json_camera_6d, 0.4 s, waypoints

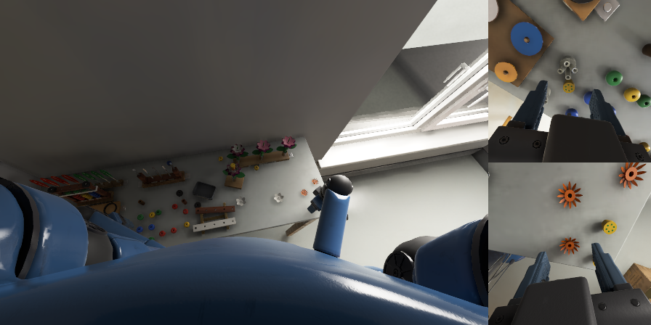R 313 183 833, 0 47 88, 81 -51 27, 63. L -493 276 782, 0 47 88, 76 -57 31, 63. Base. Head 3 62. Camera 869, 0 -47 -88
{"right": {"position": [0.313, 0.183, 0.833], "rotation": [-0.581, -0.716, 0.387, 0.814, -0.514, 0.271], "gripper": 0.063}, "left": {"position": [-0.493, 0.276, 0.782], "rotation": [-0.653, -0.667, 0.359, 0.758, -0.575, 0.309], "gripper": 0.063}, "base": [0.000, 0.000, 0.000], "head": [0.050, 1.077]}

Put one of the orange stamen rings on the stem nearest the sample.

{"right": {"position": [0.313, 0.185, 0.838], "rotation": [-0.581, -0.716, 0.387, 0.814, -0.512, 0.274], "gripper": 0.063}, "left": {"position": [-0.492, 0.276, 0.782], "rotation": [-0.653, -0.667, 0.359, 0.758, -0.575, 0.309], "gripper": 0.063}, "base": [0.000, 0.000, 0.000], "head": [0.048, 1.077]}
